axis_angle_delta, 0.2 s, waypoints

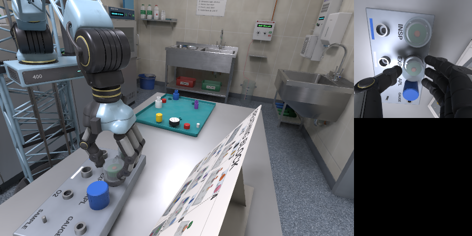R 809 -119 102, 0 0 -100, 87 50 0, 51, tips 0 -37 176, 30 34 178, 0 37 179, -30 33 178. Base. Camera 1180 -348 439, -55 72 -43, 78 63 6

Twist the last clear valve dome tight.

position: -0.1 -0.1 -0.2; rotation: -0.21 0.41 0.89 0.2; gripper: 3.7; thumb: 0.0 0.4 -0.1; index: 0.0 0.0 -0.1; middle: 0.0 -0.2 -0.1; ring: 0.0 0.2 -0.1
base: 0.0 0.0 0.0
